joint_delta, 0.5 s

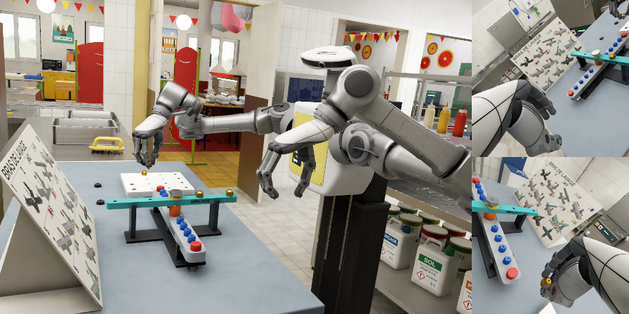R joints 63 47 -43 119 61 -85 42, 638 -98 136, 0 -1 -100, 84 54 -1, 10, tips 16 35 134, 26 61 136, 6 61 135, -11 47 60. L joints 2 86 32 130 92 -85 26, 467 451 220, 0 0 -100, -97 26 0, 36, tips 14 -24 134, 25 -77 135, 7 -77 135, -11 -77 131. Torso joints 650. Base. Camera 841 1064 440, -38 -90 -23, -92 37 9

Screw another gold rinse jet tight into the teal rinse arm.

R595366457381516520435490t501516495i498489496m500495498r500499500 L500499501501500500501501t500500500i500500500m500500500r500500500 B500500500
